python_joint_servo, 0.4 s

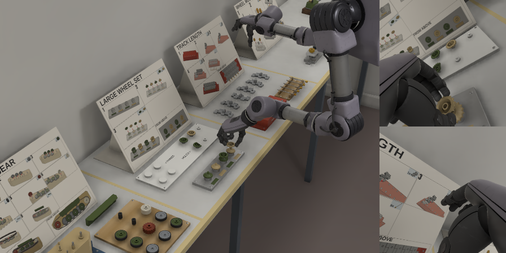R joints 41 -13 46 -32 -33 25, 760 -148 239, 34 -5 -94, 94 -6 34, 96, tips 15 -12 123, 26 105 124, 5 106 125, -16 106 122, -40 102 103. L joints -22 -4 103 -27 -48 39, 349 303 65, 3 2 -100, -88 -48 -4, 27, tips 15 -26 124, 22 -67 125, 5 -68 125, -12 -42 56, -28 -40 51. Torso joints 619. Base. Camera -899 1566 1274, 64 -54 -54, -64 -77 1
right.servo_j([0.714, -0.230, 0.795, -0.562, -0.582, 0.441])
right.gripper.move(0.096)
right.move_thumb(0.015, -0.012, 0.123)
right.move_index(0.026, 0.105, 0.124)
right.move_middle(0.005, 0.106, 0.125)
right.move_ring(-0.016, 0.106, 0.122)
right.move_little(-0.040, 0.102, 0.103)
left.servo_j([-0.380, -0.062, 1.789, -0.475, -0.830, 0.681])
left.gripper.move(0.027)
left.move_thumb(0.015, -0.026, 0.124)
left.move_index(0.022, -0.067, 0.125)
left.move_middle(0.005, -0.068, 0.125)
left.move_ring(-0.012, -0.042, 0.056)
left.move_little(-0.028, -0.040, 0.051)
torso.move(0.619)
base.move(0.000, 0.000, 0.000)

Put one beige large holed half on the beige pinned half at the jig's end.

left.servo_j([-0.377, -0.059, 1.755, -0.483, -0.802, 0.696])
left.gripper.move(0.012)
left.move_thumb(0.016, -0.039, 0.120)
left.move_index(0.022, -0.062, 0.124)
left.move_middle(0.005, -0.061, 0.123)
left.move_ring(-0.012, -0.042, 0.057)
left.move_little(-0.027, -0.039, 0.052)
